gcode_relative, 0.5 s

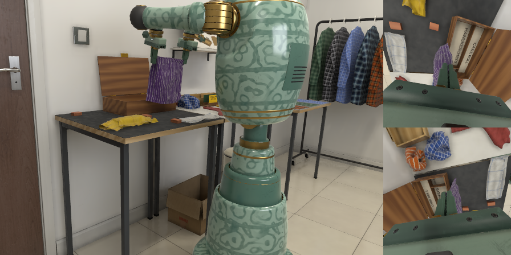R 564 -155 1084, 20 0 -98, -98 0 -20, 2. L 570 70 1083, 21 -7 -98, 98 0 21, 2. Base. Camera -597 1108 1094, 64 -74 -22, -75 -66 4

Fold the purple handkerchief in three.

T1 G91 G1 X0.2 Y-0.7 Z-0.7 A0.0 B0.0 C0.0 S2.9
T2 G91 G1 X-0.3 Y1.1 Z-0.8 A0.0 B0.0 C0.0 S3.0
